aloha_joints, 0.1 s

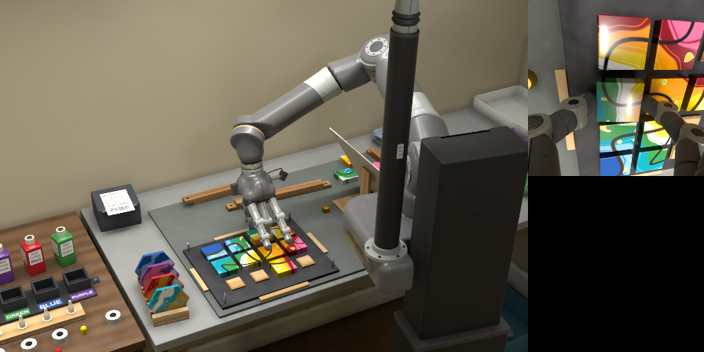R joints 10 73 62 104 -87 74 -130, 444 300 54, -18 -4 -98, -97 -18 19, 51, tips 0 -35 175, 30 124 157, 0 40 180, -30 125 157. Torso joints 837. Base. Camera -1338 772 1363, 82 -23 -52, -27 -96 -1
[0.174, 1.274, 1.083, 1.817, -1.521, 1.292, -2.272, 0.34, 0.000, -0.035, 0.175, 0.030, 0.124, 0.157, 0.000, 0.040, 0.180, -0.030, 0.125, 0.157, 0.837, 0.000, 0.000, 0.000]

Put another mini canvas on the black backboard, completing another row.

[0.175, 1.273, 1.084, 1.818, -1.522, 1.291, -2.271, 0.24, 0.000, -0.036, 0.176, 0.030, 0.124, 0.157, 0.000, 0.036, 0.180, -0.030, 0.124, 0.157, 0.837, 0.000, 0.000, 0.000]
